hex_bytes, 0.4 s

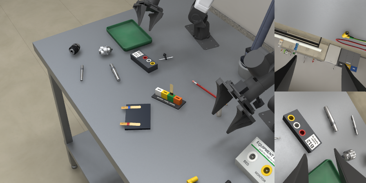R -30 928 1504, -44 67 -60, -81 -58 -5, 45. L 186 927 960, -80 52 -29, 42 14 -89, 75. Camera 1051, -4 64 77, 100 7 0

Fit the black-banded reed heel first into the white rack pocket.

B3B7169F5AE97046229CA800801800800800800000
